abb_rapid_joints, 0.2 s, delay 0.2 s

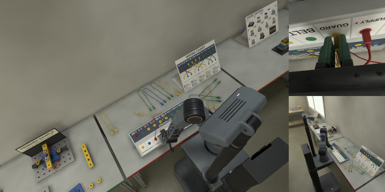R joints -56 29 138 -102 26 154, 321 244 71, 51 1 -86, -2 100 -1, 12. Torso joints 581. Base. Camera -132 478 1287, 55 -20 -81, -50 -85 -13
MoveAbsJ [-55.9,28.9,138.0,-102.1,25.6,153.9], vmax, fine, tool0;
g_MoveTo 11.8;
Set_torso [581.5];
Set_base [0.0,0.0,0.0];

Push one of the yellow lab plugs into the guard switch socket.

MoveAbsJ [-55.8,31.3,137.3,-105.3,25.7,157.3], vmax, fine, tool0;
g_MoveTo 0.0;
Set_base [-0.1,0.0,0.0];
